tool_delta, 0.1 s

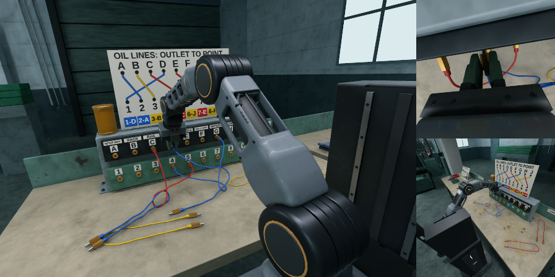R -162 278 812, -17 91 38, 92 1 39, 15. Base. Camera 452, -2 30 95, 100 5 0

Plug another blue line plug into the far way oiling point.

R506500503500502500485
